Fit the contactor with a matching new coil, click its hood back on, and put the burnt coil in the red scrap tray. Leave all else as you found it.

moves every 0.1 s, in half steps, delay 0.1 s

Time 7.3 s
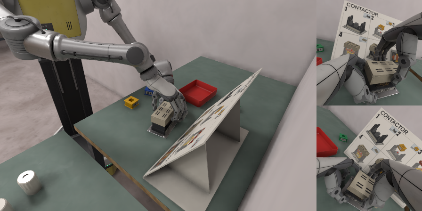C537 R511611389500600500588500453064t512511634i525591636m506590635r489590631e402546392 L514623395467564431412506547061t512488634i526411635m506410635r489457571e478615523

Rt502510500i500490500m500490500r500490500 Lt500502500i500505500m500505500
R496498502t500499500i500500499m500499500r499500500 Lt500495500m500504499
Rt501516498i499494499m500496499r500498500 L497498499t501477497i499511499m500512497r500499498
Rt503534492i499485497m500492497r500495499 Lt504459489i498518496m500519494r500500497
Rt504545486i498476495m500486496r501493499 Lt504460488i498517496m500520494r500500497
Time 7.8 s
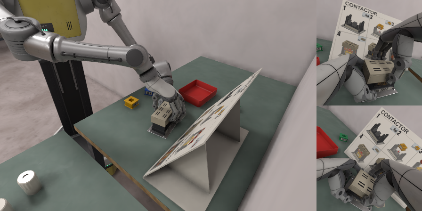C537 R511611389501600500588500453053t513515634i524585635m506585636r488585632e402546392 L514623395467564431412506547050t513483634i525419635m507415635r489456570e478615523

Rt504543487 L497502499t503463490i499517496m499521494r500500497
Rt504545486i498473494m500482496 L497506499t502469492i499515497m499518495r500500497
Rt504544485 L498510501t502474494i499512498m499515496r500500497
R497496504t504544485r500492499 L498514501t501481497i499508499m500512498r500499497
R497490504t504543486i499474494 L496514502t500486498i499506499m500510498r500499497
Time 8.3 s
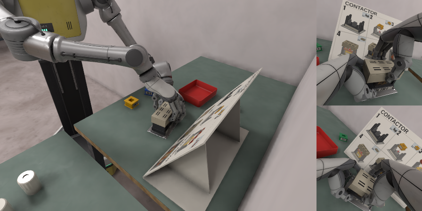C537 R511611389501600500588499453051t513517634i524585635m507585636r489585632e402546392 L514623394467564430412507547049t513482634i526420635m507414635r489456565e478615522

R497484504t504541487m499483495 Lt500489499i500505500m500509499r500499497
R497476504t503540488i499475494r500493499 Lt500491499i500504499m499508498
R497470504t503538489i498477495m499485496 Lt501487499i499506499m499509498r500499498
R498468501t503536490i498478495m500485496 Lt501484498i499508499m499511498
R498462501t502535491i498479496 Lt501480497i499510499m499514497r500498499
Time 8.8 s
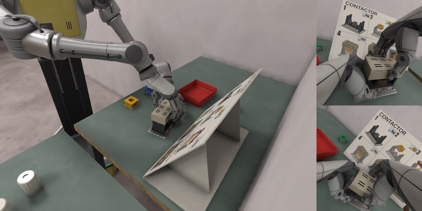C537 R511608389501600500588499453051t513517634i525584635m506584636r489585632e402544391 L514623394467564430412506547050t513482634i526419635m507414636r489455561e478615522

R497456504t502535491m500486496r500494499 Lt502478496i499511498
R496456502t502535491i499480496 Lt502478496m499515497
R497468499t502535491i499481496 Lt501479496m499514497
Rt502536491 Lt501480497i499510499
Rt502537490i498480496 Lt501480497
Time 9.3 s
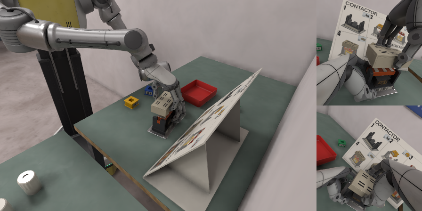C537 R511599389501600500588499453052t513516634i525584635m507584635r489584632e401539390 L514623394467564430412506547050t513482634i526419635m507414636r489453560e478615522

Rt502538490 Lt501480497
Rt502538490 Lt501481497
Rt503538489i499479495m500486496r500494499 Lt501482497i499509498m499513497
Rt502538489 Lt501483497i499508498m499512497
R499500498t502538489 Lt501483498
Rt503539489i498479496 Lt501483498
Rt503540489 Lt501480497i499510499m499513497
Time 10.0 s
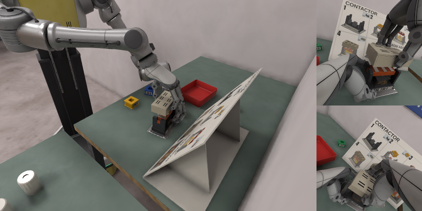C537 R511599389501600500588499453052t513516634i525583635m507584635r489584631e402540390 L514623394467564430412506547050t513482634i526419635m507414635r489453560e478615522

Rt503540489 Lt501479497m500514497
Rt503540489 Lt501479496
R497492499t502539489 L499510498t501490499i499505499m500507499
R496480497t502539489 L500504496t500501500i500500499m499500500
R496468493t502539489 L502500495499502498500i500499500
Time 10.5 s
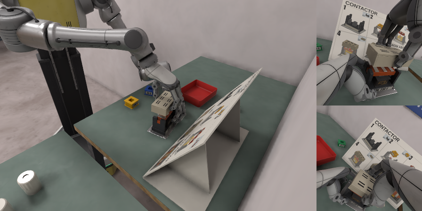C537 R511598389501600500588499453052t513516634i525583635m507584635r489584631e401539390 L514623394467564430412506547051t513484634i526419635m507414636r489453560e478615522

R496460488t502539489 L500498496499502498500i500498500m500499500
R495456482t502539489 L499488498507502496500t500499500m500498500
R495452478t502539489 L497472499520500490500t500499500i500498500m500497500
R494450471t502539490 L497456499528498485500t500503500i500495500m500495500
R495450469t502539490 L496452500532498484500t499506500i500491500m500493500r500502505
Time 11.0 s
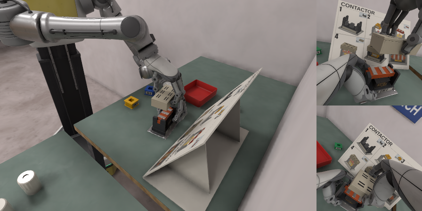C537 R511587383501600500588500453052t513516634i525583635m507584635r489584631e400533388 L514619394471573438412505548057t513486634i526416635m507410636r489453560e483612519

R495452469t502539489i499480496 L495454498532500484500t499505500i500492500m500496500
R495450469t502539490 L495458496532500484500m500499500r500501506
R494450467498500501500t502539490 L494458492533500485500r500501506
R493452465t502539489 L493460490533500485500r500501505
R494456467t502539490 L491462487533500485500r500501504
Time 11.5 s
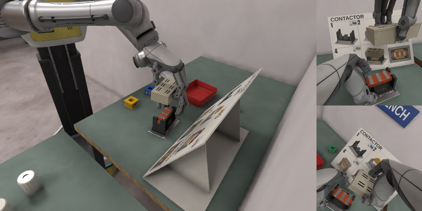C537 R510575375500600500588500453052t513516634i525583635m507584635r489584631e400527388 L514609393482590461413503549068t512491634i526408635m507407636r489456569e494602506

R492458468t502539490 L490468485533500485500
R494464471t502539489 L488470481532500484500
R494468476t502539489 L487474480532500484500e514450427
R494476480t502539490 L485480476533498485500e509450426
R494482483t502539489 L484484472531498486500
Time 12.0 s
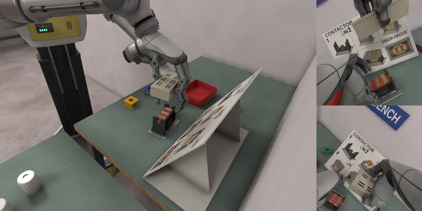C537 R510567368500600500588500453052t513516634i525583635m507584635r489584631e401522389 L512603389495599488412501548068t512491634i526408635m507407636r489456571e499590489

R495490487t502539489 L484492477525500487500
Rt502539489
Rt502539489 L496496500504500498500
Rt502539489
Rt502539489
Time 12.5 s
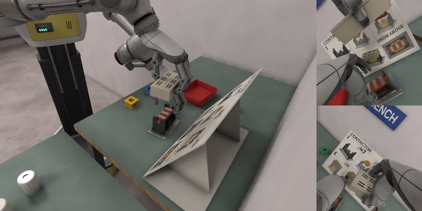C537 R510566366500600500588500453052t513516634i525583635m507584635r489584631e402522389 L511602387500600500412500548068t512491634i526408635m507407636r489456571e498586481

Rt502539489
R493498499t502539489
R491496500t502539489r501494499 L495500498
Rt502539489
Rt502539489
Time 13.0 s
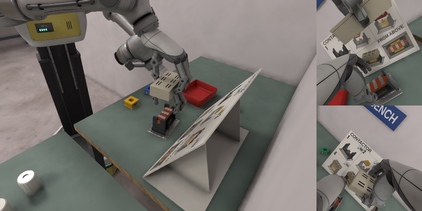C537 R510566365500600500588500453052t513516634i525583635m507584635r489584631e401522389 L511603387500600500412500548068t512491634i526408635m507407636r489456571e498586481

R495498503t502539489r500494499
Rt502539489
Rt502539489m499486497 L498502501t500498500i500503500m500502499
Rt502539489 L498520501500502500500t501494500i500506500m500505499
Rt502539489 L498540501t501491500i500509500m500508500
Rt502539489m499486496 L499544503500502500500t502489500i500511500m500510500
Rt502539489 L498534501500502500500t502489500i500511500m500511500
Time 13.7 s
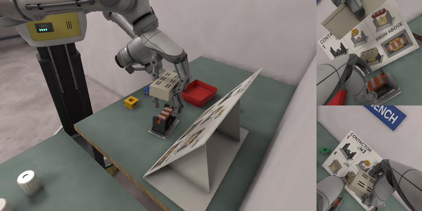C537 R510566365500600500588500453052t513516634i525583635m507584636r489584631e401522388 L511608387500600500413500549054t513484634i526416635m507413635r489456571e497589483

Rt502538489 L498518501t502490500i500511500m500511500
Rt502538489 Lt501491500i500511500m500511500
Rt502538489 Lt501492500i500510500m500511500
Rt502539489 Lt499503500i500504500m500505500
Rt502539489 Li499499500
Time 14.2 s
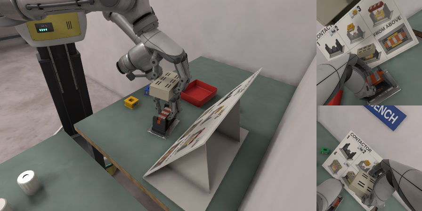C537 R510566366500600500588500453052t513516634i525583635m506584635r489584631e401522388 L511612387500600500413500550027t515473634i526430636m507430635r489456571e496590484

Rt502539489 Lt501489497i499505498m500503498r500500499
Rt502539489 L496498500t502477494i498510497m499508496r500500497
Rt502539489 Lt503470491i498514496m499512495
Rt502539489 L496490500t502473492r500500497
Rt502539489 L496478502t502473492i498515495m500513495r500500497
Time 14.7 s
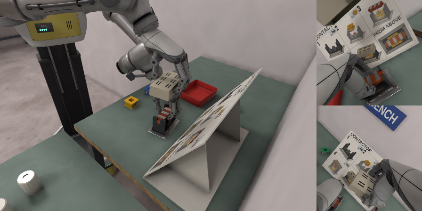C537 R510566366500600500588500453052t513516634i525583635m506584635r489584631e401522388 L511612387500600500413500550025t515472633i525431635m506431635r489456569e496590484

Rt502539489 L498466501t502474492r500500497
Rt502539489 L498460501t502473491r500500497
Rt502539489 L486454507t502473491m499512495r500499497
Rt502539489 L465450520t502473491r500499497
Rt502539489 L440464533500498500500t502473491r500499497e497504499
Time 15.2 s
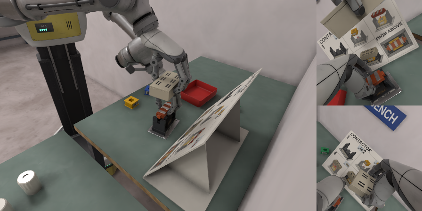C537 R510566365500600500588500453052t513516634i525583635m506584635r489584631e401522388 L510603388500600500413500550024t515472634i526432635m507431635r489456564e497587482

Rt502539489 L420494546t502473491e487522509
Rt502539489 L416528547502496499500t502473491r500499498e476540519
Rt502539489 L425560543t502473491e469550527
Rt502539489 L443580534t502473491r500499499e470548533
Rt502539489 L462590522501498502500t502473491e473542534
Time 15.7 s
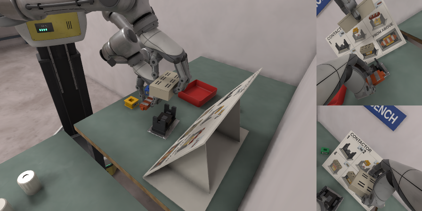C537 R510566366500600500588500453052t513516634i525583635m506584635r489584631e401522389 L492608398501600500412501548024t515472634i526432635m507431635r489454560e492597488

Rt502539489 L480578510t502473491
Rt502539489 L491562505t501473491
Rt502539489 L495538503t501473491
Rt502539489 L496516502t501473491
Rt502539489m500486496 Lt501473491
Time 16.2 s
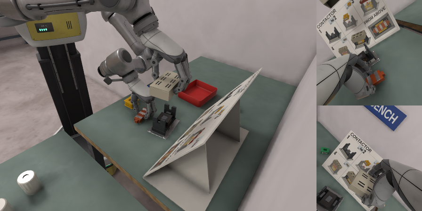C537 R510566366500600500588500453052t513516634i525583635m506584635r489584631e401522389 L489624400500600500412500547024t515472634i526432635m507431635r489454560e488602493

Rt502539489 Lt501473491
Rt502539489 Lt501473491
Rt502539489 Lt500486497i499507498m500506498
Rt502539490 Lt500499500i500500501m500501500
Rt502539490 Lt500501500i500499500m500499500
Rt502539490
Rt502538490 L496500502t500500499i500499500m500499500
Rt502538490 L496500502t500501500i500498500m500499500
Rt502539489 L498486501t499504500i500494500m500494500r500500501
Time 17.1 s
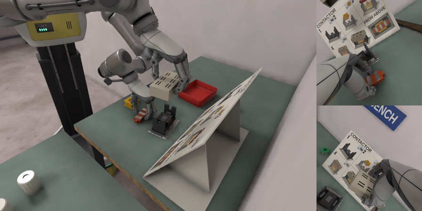C537 R510566366500600500588500453052t513516634i525583635m507583635r489584631e401522389 L489624400500600500412500547029t514475634i526430635m507429635r489454560e488602493

Rt502539489 L498462501t499507500i500488500m500491500r500502505
Rt502539489 L505434497t499509500i500486500m500488500r500501506
Rt502539489 L515416490502502499500t499509500i500488500m500488500r500501506e525462465
Rt502539489 L534414478t498509500i500490500m500489500r500501506
Rt502539489 L555430467500502500500t498510500i500491500m500489500
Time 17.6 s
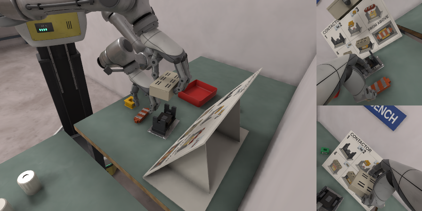C537 R510566366500600500588500453052t513516634i525583635m507583635r489584631e401522389 L492609398500600500412500548058t513487634i526412635m507413635r489456568e493596487

Rt502539489 L569456460500502500500t499509500i500491500m500490500r500501503
Rt502539489 L575482457t499505500
Rt502539489 L566504462499502498500
Rt502539489 L548516471
Rt502539489 L528516484
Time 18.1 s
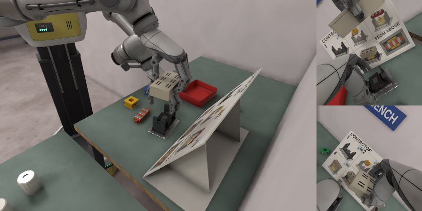C537 R510566365500600500588500453052t513516634i525583635m507583635r489584631e401522389 L509606388500600501413499549075t511495634i526404635m507403635r489457571e497588482

Rt502539490 L511508495
Rt502539490
Rt502538490
Rt502538490
Rt502538490 L496514500t501496500i500503500m500504500
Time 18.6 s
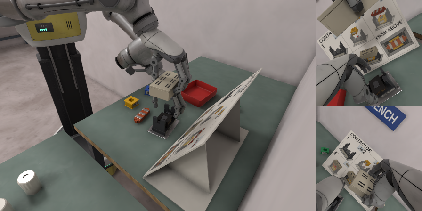C537 R510566366500600500588500453052t513516634i525583635m507583635r489584631e401522388 L511607387500600500413500549075t511495634i526404635m507403635r489457571e497588483

Rt502539489 L495540498500502500500t501492500i500507500m500507500e496510509
Rt502539489 L495554498t502490500i500510500m500510500
Rt502539489 L496548502t502489500i500511500m500511500
Rt502539489 L496530502t502489500i500511500m500511500
Rt502539489 L496512502t502490500i500511500m500511500
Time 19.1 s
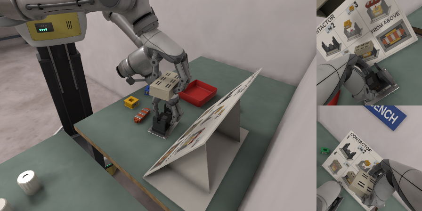C537 R510566366500600500588500453052t513516634i525583635m507583635r489584631e401522389 L511617387500600500413500550048t513482634i526417636m507417635r489457571e495591485

Rt502539489 Lt499503500i500505500m500505500
Rt502539489 Lt500497499m500501499
Rt502539489r499494499 L498500501t501485497i499507498m499505498r500500498
Rt502539490 Lt502473494i498511497m499510497r500500497
Rt502539490 Lt502471493i498513497m499512497r500500497
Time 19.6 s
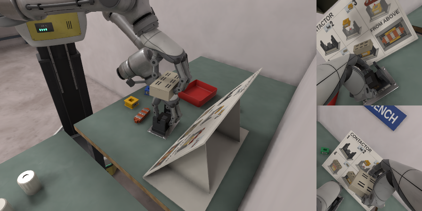C537 R510566365500600500588500453052t513516634i525583635m507583635r489584631e401522388 L511618387500600500413500550043t514480634i526420635m507421635r489457569e495592485

Rt502538490r500494499 Lt502471493i498515497m500513496r500500497
Rt502538490i499481496 Lt502472493r500500497
Rt502538490 Lt502472493i499515497m500513496r500500497
Rt502539489 Lt502472493r500499497
Rt502539489 L498498501t502472493r500499497
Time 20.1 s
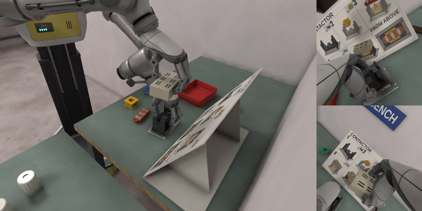C537 R510566366500600500588500453052t513516634i525583635m507583635r489584631e401522389 L511618387500600500413500550043t514479634i526421635m507421635r489456564e495592485

Rt502539489 Lt502472493r500499497
Rt502539489i498481496 Lt502472493
Rt502538490 L498496501t502472493r500499498
Rt502538490 L498484501t502472493
Rt502539489 L498470501t502472493r500498499
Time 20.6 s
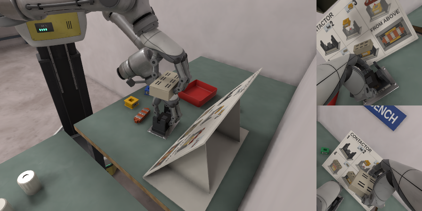C537 R510566365500600500588500453052t513516634i525583635m507583635r489584631e401522389 L511617387500600500413500550043t514480634i526421635m507421635r489455561e495591485

Rt502539489 L496458502t502471493
Rt502539489 L497450504t502471493
Rt502539489 L502436508500494500500t502471493
Rt502539489 L512426519500486500500t502471493e518470486
Rt502539489 L528428542500482500500t502471493
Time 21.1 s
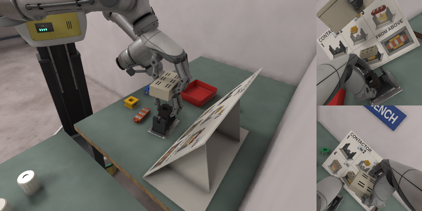C537 R510566365500600500588500453052t513516634i525583635m507583635r489584631e401522388 L512604389500600500411500546042t514480634i526421635m507421635r489453560e498587483

Rt502539489 L545436562500480500500t502472493
Rt502539489 L556458579500480500500t502472493
Rt502539489 L562476585500478500500t502472493
Rt502539489 L565492588502478499500t502471493
Rt502539489 L565500588502478499500t502471493e520498566
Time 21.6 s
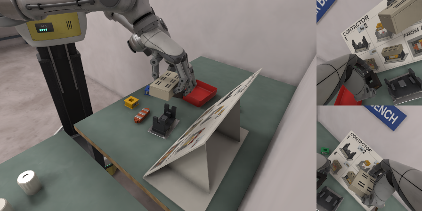C537 R510566366500600500588500453052t513516634i525583635m507583635r489584631e401522388 L527595408500600499404500529042t514480634i526421635m507421635r489453560e504585495

Rt502539489 L564508586502480499500t502472493
Rt502539489 L564516589502480499500t502472493
Rt502539489 L563522587502478499500t502472493
Rt502539489 L561526583502478499500t502471493
Rt502539489 L559532580500480500500t502471493e501506563
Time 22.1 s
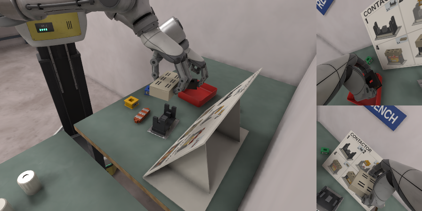C537 R510566366500600500588500453052t513516634i525583635m507583635r489584631e401522388 L544600430500600500401500511042t514480634i526421635m507421635r489453560e506587513

Rt502539489 L555538577500480500500t502472493e498506562
Rt502539489 L544542563501482497500t502472493e494508546
Rt502539489 L529540544501486497500t502472493e492510529
Rt502539489 L513524520t502471493
Rt502539489 L501508506500496500500t502471493
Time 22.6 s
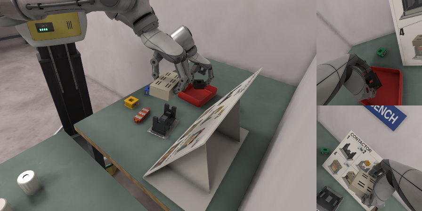C537 R510566366500600500588500453052t513516634i525583635m507583635r489584631e401522388 L554610443500600500400500498042t514480634i526421635m507421635r489453560e505589524

Rt502539489 Lt502471493
Rt501539489 Lt502472493
Rt501539490 Lt502472493
Rt501539490 Lt502471493
Rt501539490r501494499 L496512502t502471493
Rt501539490 L497542504502500499500t502471493
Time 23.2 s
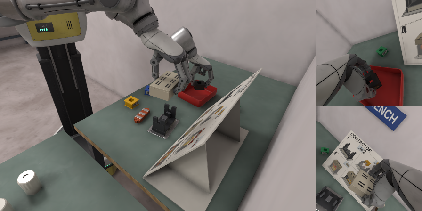C537 R510566366500600500588500453052t513516634i525583635m507583635r489584631e401522388 L554611443500600500400500497042t514480634i526421635m507421635r489453560e505589524

Rt501539490 L497558504t502472493
Rt501539490r500494499 L497550504t502471493
Rt501539490 L496528502t502471493
Rt501539490 Lt502471493
Rt501539490 Lt502471493
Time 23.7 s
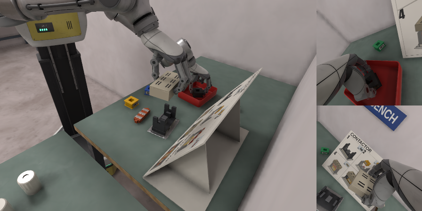C537 R510566366500600500588500453052t513516634i525583635m507583635r489584631e401522388 L554622444500600501400500497042t514479634i526421635m507421635r489453560e502593526

Rt501539490 Lt502472493
Rt501539490 L498498501t502472492
Rt501539490 Lt501485498i499507499m499507499
Rt501539490 L498496501t500500501i500501500m500501500
Rt501539490 Lt500501500i500499500m500499500
Rt501539490
Rt501539490 Lt500500499i500499500m500499500
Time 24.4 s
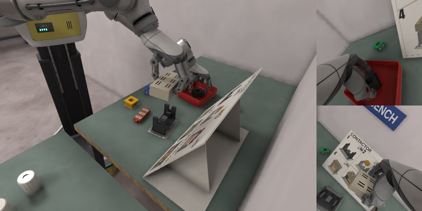C537 R510566365500600500588500453052t513516634i525583635m507583635r489584631e401522388 L554622444500600501400500497047t513482634i526419635m507419635r489453560e502593526

Rt501539490 Li500499500m500499500
Rt501539490 L496490500t499504500i500495500m500495500
Rt501539490 L496478500t499507500i500492500m500492500r500502505
Rt501539490 L498466501t499509500i500490500m500490500
Rt501539490 L498458501t499509500i500489500m500489500r500501506
Rt501539490 L483454498500504500500t499507500r500501506e513484495
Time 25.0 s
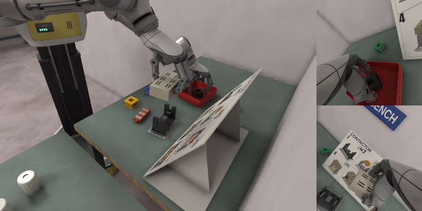C537 R510566366500600500588500453052t513516634i525583635m507583635r489584631e401522388 L554618444500600501400500497064t512490634i526409636m507410635r489455565e503591525

Rt501539490 L457452491500512500500r500501505
Rt501539490 L427458481500520500500
Rt501539490 L403468473500524500500r500501502
Rt501539490 L390482469500526500500
Rt501539490 L385488469501526502500e488516481
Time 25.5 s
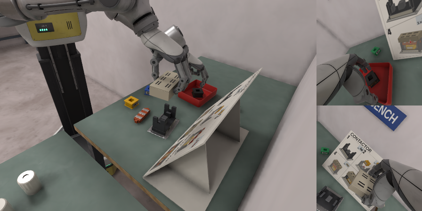C537 R510566366500600500588500453052t513516634i525583635m507583635r489584631e401522388 L541608440501600500400501509075t511495634i526404636m507404635r489456571e503591524

Rt501539490 L383494470501526502500e486516478
Rt501539490 L383496470501526502500t500499500e485518472
Rt501539490 L382500468501526502500e483522466
Rt501539490 L384502467501526502500
Rt501539490 L384504467501526502500
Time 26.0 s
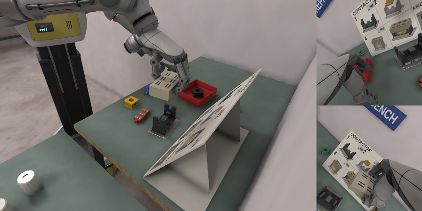C537 R510566366500600500588500453052t513516634i525583635m507583635r489584631e401522389 L510607432501600500406501533075t511495634i526404636m507404635r489457571e499597517

Rt501539490 L382506468499528503500e489510461
Rt501539490 L385510469499528503500e503492462
Rt501539490 L391512471500526500500e506486459
Rt501539490 L404514475501522502500e498494461
Rt501539490 L425518480499518503500e490506471
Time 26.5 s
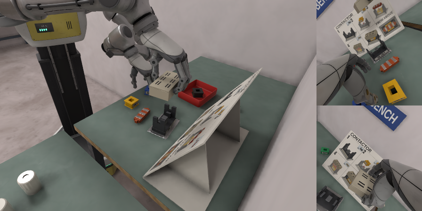C537 R510566366500600500588500453052t513516634i525583635m507583635r489584631e401522389 L482610424502600500416501554075t511495634i526404636m507404635r489457571e497597507

Rt501539490 L451514487499512503500e489508483
Rt501539490 L477508494
Rt501539490
Rt501539490
Rt501539490
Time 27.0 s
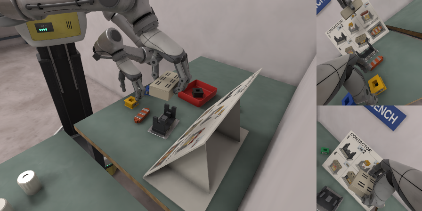C537 R510566366500600500588500453052t513516634i525583635m507583635r489584631e401522389 L474612421500600500420500560075t511495634i526404636m507404635r489457571e496598505

Rt501539490 L498512501t501496500i499503500m500504500
Rt501539490 L498538501t501493500i499507500m500507500
Rt501539490 L498552501t502490500i500510500m500510500
Rt501539490 L498546501t502490500i500510500m500510500
Rt501539490 L498528501t502489500i500510500m500511500
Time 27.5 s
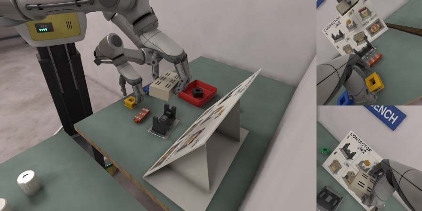C537 R510566366500600500588500453052t513516634i525583635m507583635r489584631e401522389 L474620421500600500420500560058t513487634i526412636m507412635r489457571e494601509

Rt501539490 L498512501t502490500i500511500m500511500
Rt501539490 Lt501491500i500505500m500505500
Rt501539490i499481497 Lt500498499m499502499
Rt501539490 Lt501486497i499506498m499506497r500499497
Rt501539489 Lt502476494i499512497m499512496r500500497
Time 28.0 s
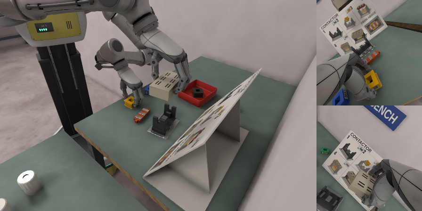C537 R510566365500600500588500453052t513516634i525583636m507583635r489584631e401522389 L474623421500600500420500560045t513481634i526420636m507420635r489457571e494601510

Rt501538490 Lt502472493i499513497m500513496r500500497
Rt501537490i499482496 L499484498t502472493i499514497m500514496r500500497
Rt501537491 L505462493500498500500t502472493r500500497
Rt501537491 L519440479500496500500t502472493i498514497r500500497e518474461
Rt501537491i498483497 L536432461500496500500t502472493m499514496r500499497
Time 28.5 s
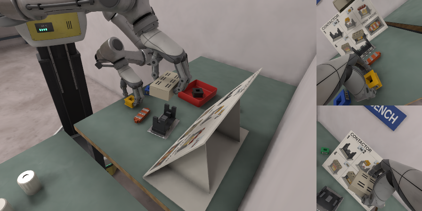C537 R510566366500600500588500453052t513515634i526583636m507583635r489584631e401522389 L475618420500600500419500559042t514479634i526421635m507421635r489457566e495599506

Rt501537490 L554434448500494500500t502472493r500499497
Rt501538490 L561442439500494500500t502472493r500499497
Rt502538490i499482497 L566450437499494498500t502472493r500499497
Rt502539489i499481496 L568456436499496498500t502472493e521454453
Rt502539489 L571464432499494498500t502472493r500499499e520454456
